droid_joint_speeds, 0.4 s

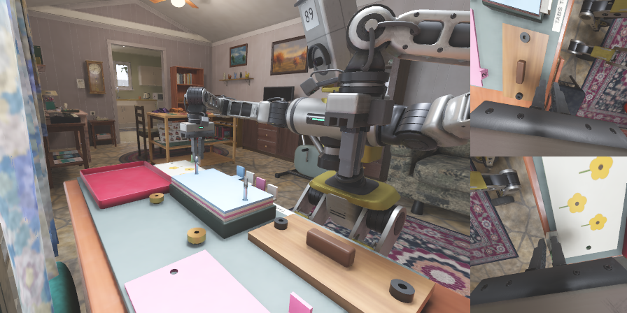R joints 97 80 -86 122 97 -99 -49, 344 -336 46, 0 0 -100, 100 1 0, 12. L joints 124 56 -99 117 116 -99 -27, 352 215 143, 0 0 -100, -100 -1 0, 12. Torso joints 236. Base. Camera 741 407 255, -59 -77 -24, -80 60 2

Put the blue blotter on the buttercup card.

[0.48, -0.27, 0.09, -0.19, 0.39, -0.42, 0.19, 0.89, 0.00, 0.00, 0.00, 0.00, 0.00, 0.00, 0.00, 0.89, 0.002, 0.000, 0.000, 0.000]
